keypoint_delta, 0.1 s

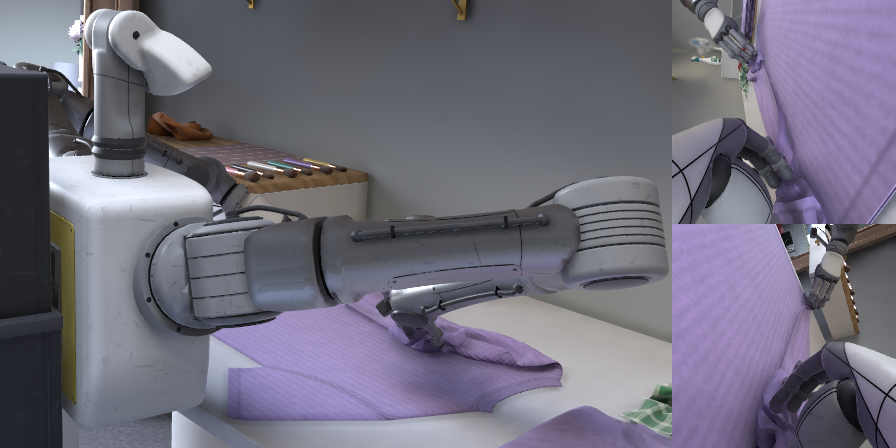R 159 469 1289, 44 84 31, -47 -7 88, 49, tips 13 18 134, 25 83 136, 7 83 136, -11 83 131. L -61 472 1677, 56 71 43, -63 3 78, 49, tips 13 -18 134, 25 -83 135, 6 -83 135, -12 -84 132. Base. Camera 506, 1 23 97, 100 -6 0

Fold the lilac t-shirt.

R499499499495502502499503494t500500500i500500500m499501500r500500500 L498500498502499497497499504t500500500i499499499m500500500r500500500 B500500500
